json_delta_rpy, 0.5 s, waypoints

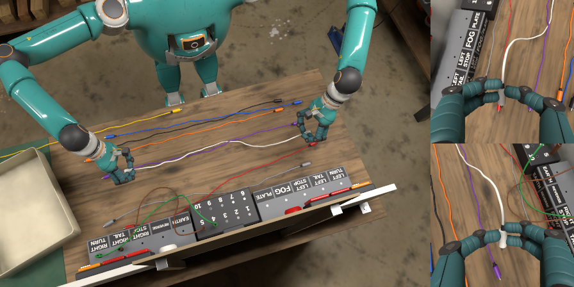R 533 -302 94, 26 41 -87, 95 -27 16, 4, tips 0 -10 127, 12 11 130, -12 12 130. L 579 256 121, 21 -39 -90, -97 -19 -15, 3, tips 0 11 129, 12 -8 130, -12 -11 130. Base. Camera 879 -145 1110, -33 11 -94, 29 96 1

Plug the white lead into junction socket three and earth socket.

{"right": {"position": {"x": 81.8, "y": 37.1, "z": 47.4}, "rotation": {"roll": 24.4, "pitch": -12.1, "yaw": -17.1}, "grip": 0.00, "thumb": {"thumb_x": 0.0, "thumb_y": 16.1, "thumb_z": -11.3}, "index": {"index_x": 0.0, "index_y": -14.6, "index_z": -8.4}, "middle": {"middle_x": 0.0, "middle_y": -15.8, "middle_z": -8.7}}, "left": {"position": {"x": 65.4, "y": -109.3, "z": 41.1}, "rotation": {"roll": -23.9, "pitch": -7.7, "yaw": 14.6}, "grip": 0.00, "thumb": {"thumb_x": 0.0, "thumb_y": -18.8, "thumb_z": -14.2}, "index": {"index_x": 0.0, "index_y": 15.1, "index_z": -10.1}, "middle": {"middle_x": 0.0, "middle_y": 16.4, "middle_z": -9.9}}}
